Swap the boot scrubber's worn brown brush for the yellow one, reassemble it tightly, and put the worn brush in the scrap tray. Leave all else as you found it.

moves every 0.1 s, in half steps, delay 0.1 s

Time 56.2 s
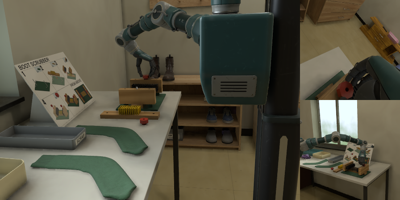C516 R493569626500600500598500519031t515523625i521569626m504568625r488567622l472573609e518497558

Ri500501500m500498500r500494500l500495500
R501498495t501515497i500492498m500498499r500498500l500494500
Rt502527492i499485496m500495497
Rt502521494i499488497m500495498
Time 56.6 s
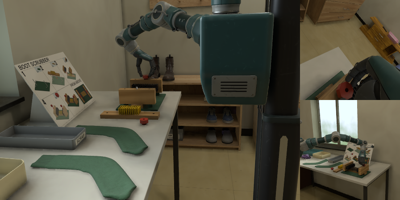C516 R493570626500600500598500519029t515523624i521568625m504567625r488561622l472567610e518497558

Rt502521494i499486496m500494498
Rt502522494i500485496
Rt501516496i500489497m500496498
Rt500505499i500497500m500499500
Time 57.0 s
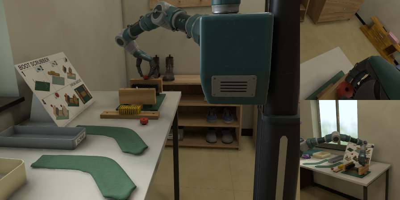C516 R493570626500600500598500519026t515525624i521568625m504566625r488561622l472564609e518496557

Rt500499500i499501500m500501500r500501500l500501500
Rt500499500i499502500m500502500r500502500l500502500
Rt500498500i500502500m500503500r500503500l500503500
R504498495t500498500i500502500m500503500r500503500l500503500
Rt500494500i500506500m500507500r500508500l500508500
Rt500493500i500507500m500508500r500514500l500513500
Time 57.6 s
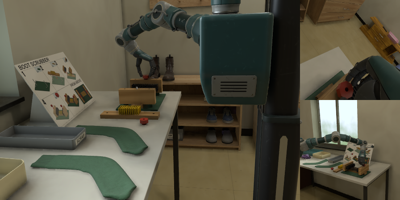C516 R493570626500600500598500519033t515522624i521571626m504569625r488564622l472567610e518496558

Rt500495500r500511500l500512500
Rr500508499
hold
Rm500501500
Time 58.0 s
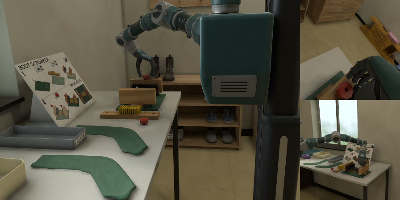C516 R493569626500600500598500519046t515516624i521577626m504577625r488577622l472580610e518496558

hold
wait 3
R502498496500494500500
R502498496500474500500
R503498498502450499500
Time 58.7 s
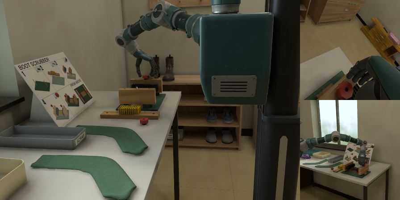C516 R493570626500600500597500523047t515516624i521578626m504578625r487579621l472581610e519496558

R504500495501424502500
R504500495501410502500t500503500i500496499m500497500r500497500l500498500e567438503
R501500495500418500500t500505500i500494499m500495500r500495500l500497500
R500500496500438500500i500495500l500497500
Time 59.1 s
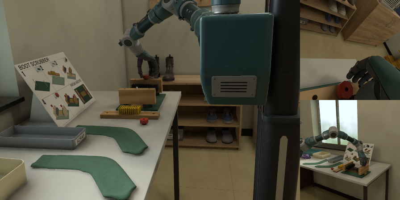C516 R494570626499600500571500570044t515517624i521576625m504576625r488577621l472580610e530483558

R501502497500466500500t500504500i500496500m500496500r500496500l500496500
Rt500504500i500496500m500496500r500496500
R501498497i500496500m500496500r500496500l500496500
Rt500504500i500496500m500496500r500496500l500496500
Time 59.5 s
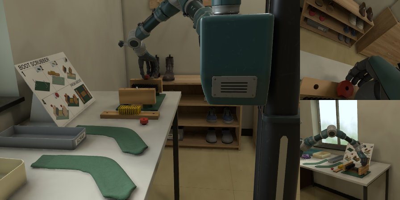C516 R493570626500600500555500584033t515522624i521570625m504571625r488572621l472575610e536480558

Rt500504500i500501500m500496500r500496500l500496500
Rt500504500m500496500r500496500l500496500
Rt500499500m500496500r500496500l500495500
R502498496501494502500t500501500i500499500m500501500r500496500l500495500
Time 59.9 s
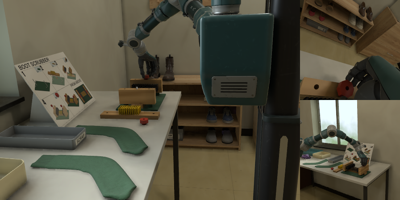C516 R493570626500600500555500583029t515525625i521571625m504567625r488567621l472570610e536480558

R503498498501472502500t501515497i500492499m500497499
R503498498500446500500t502525493i500487497m501494498
R502498499500418500500t501521493i500489497e571490510
R501496497500400500500t502523492i499487497
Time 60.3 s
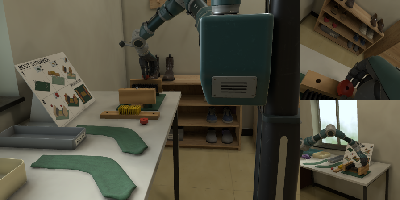C516 R493570626500600500531500595026t515527624i521570625m504566625r488564621l472566610e542478559

R501496497501400502500t502524491i499486496m500493497e591512514
R501496497501410502500t503527490i499484496m500492497
R501496497501418502500t503532487i499481494m500490496
R501496497501426502500
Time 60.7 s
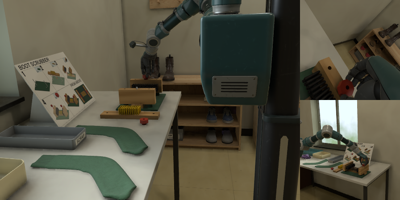C516 R494571626500600499465501594025t515528624i521571625m504566625r488563621l472566610e560479561

R501494497500430500500t503533487i499479494m501488496r500498500l500498500
R501494497502432499500i500478494
R500496496502432499500
R500496496502430499500
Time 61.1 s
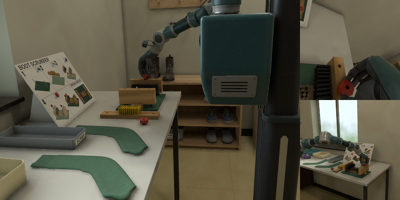C516 R494571627500600499424500566025t515528624i521570626m504566625r488562621l472564610e574491564

R500496496500430500500t504529488i499480494m501489496
R499496494500430500500t502514496i499491498m500495498
R499494494500434500500t501500500i500501500m499500500
R500496493500454500500t501499500i500502500m500501500r500501500l500501500
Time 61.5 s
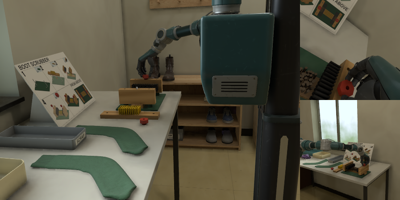C516 R493571627500600499403500522026t514527624i522570626m504567625r488562621l472564610e576507567

R503496494500478500500t501500500i500503500m500502500r500503500l500503500
Rt501501499i500503500m501503500r500504500l500504500
Rt501499499i500504500m500504500r500505500l500505500
Rt501491500i500508500m501510500r500512500l500513500
